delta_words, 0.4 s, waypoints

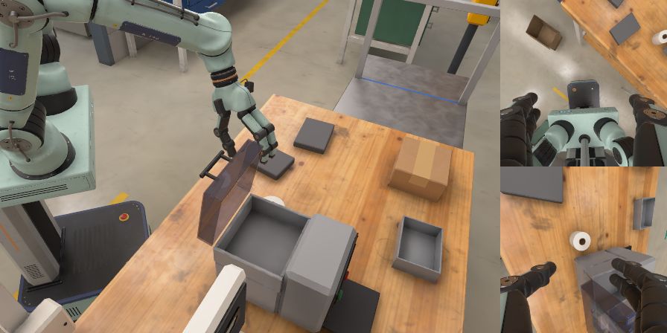R 14 584 670, 31 90 -30, 72 -43 -55, 95, tips 0 -60 177, 15 58 178, -15 58 178. L -266 339 1049, 0 100 0, 31 0 -95, 152, tips 0 92 177, 15 -91 178, -15 -91 178. Camera 805, 2 69 72, 100 -3 0

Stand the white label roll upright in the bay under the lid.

R right 70 down 115 near 16 tipaway 8 cw 9 tipleft 15 open 1t500501500i500500500m500500500 L right 0 tipaway 0
